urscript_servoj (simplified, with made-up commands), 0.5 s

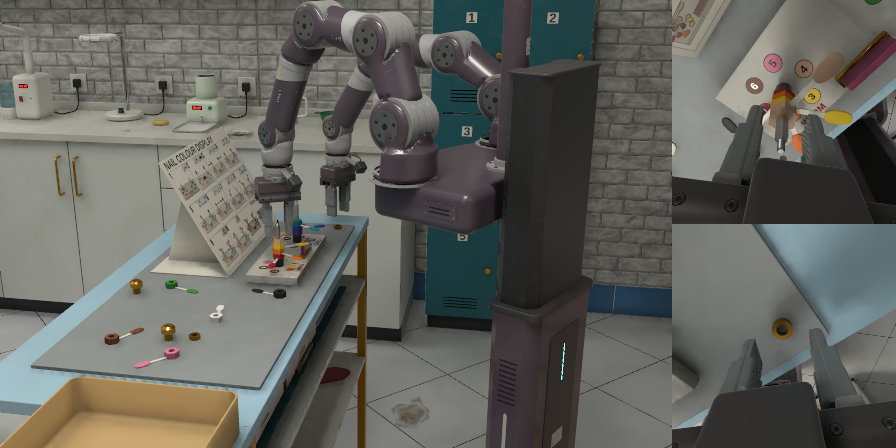R joints -3 57 22 68 0 33 -1, 540 -165 62, 1 0 -100, 7 -100 0, 44. L joints -2 19 52 86 -1 23 -28, 417 178 116, 1 0 -100, -51 -86 -1, 36. Torso joints 824. Base. Camera -841 1406 698, 63 -71 -31, -75 -66 -1
right: servoj([-0.0497, 0.9895, 0.3801, 1.1783, -0.0030, 0.5833, -0.0151])
right: rq_move(135)
left: servoj([-0.0331, 0.3278, 0.9139, 1.4924, -0.0130, 0.3938, -0.4878])
left: rq_move(156)
set_torso([0.824])
set_base([0.000, 0.000, 0.0000])

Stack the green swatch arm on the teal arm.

right: servoj([-0.0500, 0.9928, 0.3782, 1.1746, -0.0033, 0.5862, -0.0146])
left: servoj([0.1586, 0.1958, 0.8464, 1.5718, -0.0017, 0.5217, -0.3950])
left: rq_move(131)
set_base([0.000, 0.000, 0.0001])
